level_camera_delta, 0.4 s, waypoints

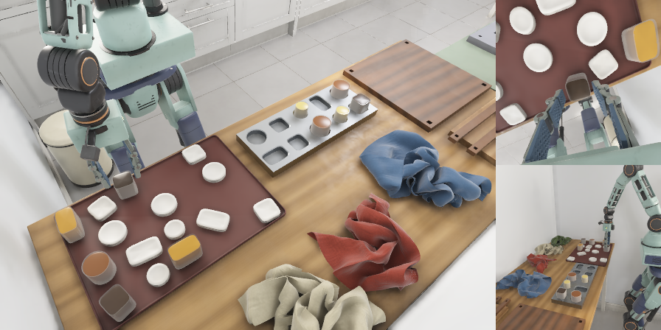R -277 597 442, -1 100 0, -90 0 -44, 56. Base. Camera 669, 2 78 62, 100 -2 0

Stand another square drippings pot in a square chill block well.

R500518499500500500500
